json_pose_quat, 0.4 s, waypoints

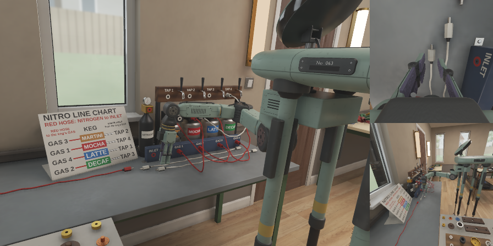R 664 235 801, 0 14 -99, 100 2 0, 29. Base. Camera -318 703 1271, 83 -49 -25, -50 -87 5
{"arm": {"position": [0.664, 0.235, 0.801], "rotation": [0.049, -0.699, -0.712, -0.047], "gripper": 0.029}, "base": [0.000, 0.000, 0.000]}

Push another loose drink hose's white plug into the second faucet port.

{"arm": {"position": [0.664, 0.235, 0.760], "rotation": [0.049, -0.704, -0.707, -0.047]}}
